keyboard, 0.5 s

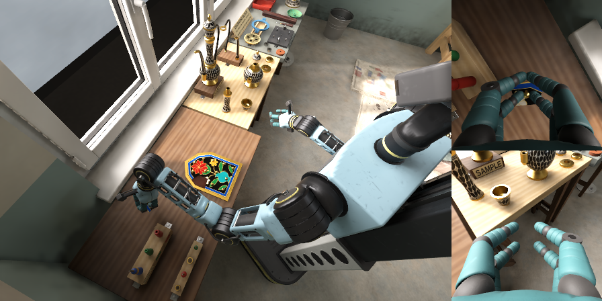R 288 800 656, -34 62 71, 90 1 43, 23, tips 19 -20 131, 19 20 131, -19 20 131, -19 -20 131. L -252 777 214, -29 94 -20, -57 0 82, 0, tips 19 6 130, 19 -7 130, -19 -12 132, -19 12 132. Base. Camera 869, 5 87 49, 100 -6 0

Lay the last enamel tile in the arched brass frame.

R> d1 w1 L> d1 r1 w1 B 29 -79 0.0
